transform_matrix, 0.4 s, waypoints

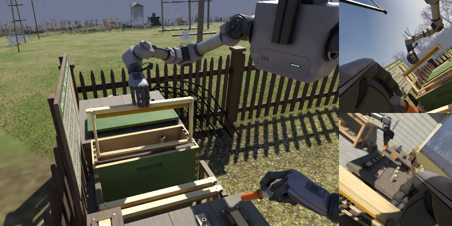R 457 -371 317, 7 20 -98, 33 92 21, 21, tips 15 29 124, 22 65 125, 5 65 125, -12 65 121, -31 60 109. L 457 244 294, 21 -69 -69, -7 70 -72, 15, tips 15 -31 124, 22 -60 124, 5 -63 125, -12 -43 56, -28 -40 51. Base. Camera 956 468 783, -53 -70 -47, -80 61 -1
right matrix: -0.943 0.326 0.071 0.457 0.334 0.922 0.196 -0.371 -0.002 0.208 -0.978 0.317; gripper: 0.021; thumb: 0.015 0.029 0.124; index: 0.022 0.065 0.125; middle: 0.005 0.065 0.125; ring: -0.012 0.065 0.121; little: -0.031 0.060 0.109
left matrix: -0.975 -0.073 0.211 0.457 -0.201 0.695 -0.690 0.244 -0.096 -0.715 -0.692 0.294; gripper: 0.015; thumb: 0.015 -0.031 0.124; index: 0.022 -0.060 0.124; middle: 0.005 -0.063 0.125; ring: -0.012 -0.043 0.056; little: -0.028 -0.040 0.051
base: 0.000 0.000 0.000

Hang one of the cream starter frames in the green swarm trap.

right matrix: -0.943 0.326 0.070 0.446 0.334 0.922 0.196 -0.402 -0.001 0.208 -0.978 0.317; gripper: 0.007; thumb: 0.020 0.065 0.107; index: 0.021 0.046 0.118; middle: 0.005 0.053 0.121; ring: -0.013 0.060 0.119; little: -0.031 0.061 0.109
left matrix: -0.975 -0.072 0.211 0.457 -0.201 0.696 -0.689 0.245 -0.097 -0.715 -0.693 0.294; gripper: 0.001; thumb: 0.021 -0.066 0.108; index: 0.020 -0.040 0.115; middle: 0.005 -0.047 0.117; ring: -0.012 -0.042 0.056; little: -0.027 -0.040 0.051
